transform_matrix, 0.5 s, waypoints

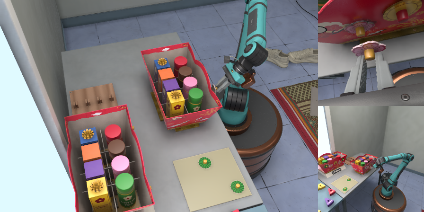R 343 82 104, 60 -22 -77, -34 -94 0, 15. Base. Camera 1160 734 1188, -38 -51 -77, -81 59 1
matrix: 0.722 -0.344 0.600 0.343 -0.265 -0.939 -0.219 0.082 0.639 -0.001 -0.769 0.104; gripper: 0.015
base: 0.000 0.000 0.000

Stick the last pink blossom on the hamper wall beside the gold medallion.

matrix: 0.527 -0.344 0.777 0.310 -0.192 -0.939 -0.285 -0.043 0.828 0.001 -0.561 0.087
